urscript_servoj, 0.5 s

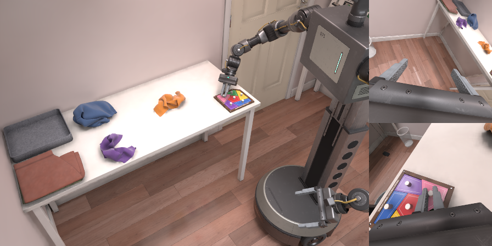R joints -8 56 -11 82 -45 11 -157, 406 -453 38, 46 54 -70, 76 -65 0, 12. L joints -29 75 10 107 -27 6 -101, 467 488 228, 67 -42 -61, -36 -90 23, 110. Torso joints 885. Base. Camera 1006 984 1255, -17 -71 -68, -97 26 -3
servoj([-0.1478, 0.9733, -0.1968, 1.4353, -0.7895, 0.1926, -2.7476]) # right
rq_move(226) # right
servoj([-0.5068, 1.3164, 0.1669, 1.8650, -0.4756, 0.1026, -1.7655]) # left
rq_move(0) # left
set_torso([0.885])
set_base([0.000, 0.000, 0.0000])

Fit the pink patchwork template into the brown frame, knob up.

servoj([-0.1340, 0.9608, -0.2155, 1.4050, -0.7848, 0.1993, -2.7678]) # right
rq_move(254) # right
servoj([-0.5058, 1.3166, 0.1660, 1.8653, -0.4757, 0.1020, -1.7652]) # left
set_base([0.000, 0.000, -0.0003])
